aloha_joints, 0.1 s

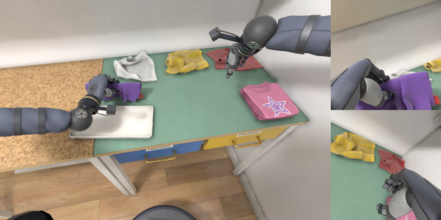R joints 112 37 -118 96 -111 61 -103, 634 -189 961, 0 0 -100, 99 -17 0, 36, tips 15 21 125, 21 72 125, 4 72 126, -13 73 122, -28 75 109. L joints 78 64 -115 116 -36 -57 139, 592 250 891, 72 -24 -65, -69 -18 -70, 3, tips 11 -31 124, 23 -54 127, 4 -44 123, -12 -52 120, -27 -49 109. Torso joints 639. Base. Head 5 52. Camera 125 7 1343, 61 5 -79, 9 -100 0
[1.366, 1.110, -2.013, 2.021, -0.632, -0.987, 2.418, 0.03, 0.011, -0.031, 0.124, 0.023, -0.054, 0.127, 0.004, -0.044, 0.123, -0.012, -0.052, 0.120, -0.027, -0.049, 0.109, 1.950, 0.653, -2.054, 1.673, -1.944, 1.067, -1.806, 0.38, 0.015, 0.021, 0.125, 0.021, 0.072, 0.125, 0.004, 0.072, 0.126, -0.013, 0.073, 0.122, -0.028, 0.075, 0.109, 0.639, 0.000, 0.000, 0.000, 0.086, 0.906]

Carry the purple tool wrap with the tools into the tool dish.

[1.361, 1.132, -2.011, 2.044, -0.648, -0.982, 2.425, 0.00, 0.018, -0.061, 0.113, 0.019, -0.033, 0.118, 0.005, -0.040, 0.121, -0.012, -0.051, 0.120, -0.027, -0.048, 0.109, 1.951, 0.654, -2.054, 1.676, -1.945, 1.068, -1.804, 0.38, 0.015, 0.021, 0.125, 0.021, 0.073, 0.125, 0.004, 0.072, 0.126, -0.012, 0.073, 0.121, -0.028, 0.074, 0.109, 0.639, 0.000, 0.000, 0.000, 0.085, 0.906]
